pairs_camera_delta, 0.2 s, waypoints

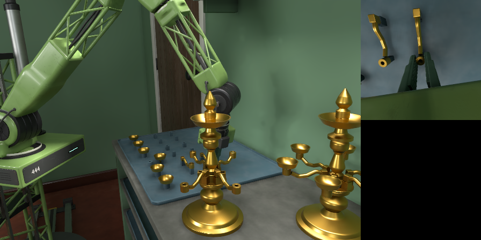R 105 150 940, -9 88 46, 86 -17 48, 17. Base. Camera 1170, -5 -97 -25

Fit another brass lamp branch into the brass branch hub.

position x=-1 y=-11 z=-3 rotation rx=+0.0 ry=+0.3 rz=+0.1 grip=-10 | base forward=+0 left=+0 turn_left=+0.0
